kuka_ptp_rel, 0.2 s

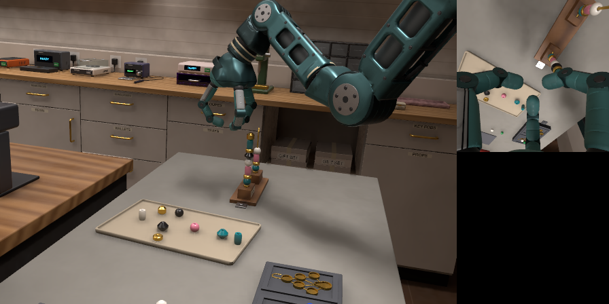R joints 47 27 98 23 -91 150, 437 -318 1045, 0 0 -100, -99 17 0, 28, tips 0 -23 136, 19 11 136, -19 11 136. Torso joints 811. Camera 377 664 1265, 6 -96 -27, -99 -8 6

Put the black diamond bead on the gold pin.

PTP_REL {A1 -5.09, A2 -2.59, A3 0.39, A4 -1.31, A5 2.78, A6 1.12}
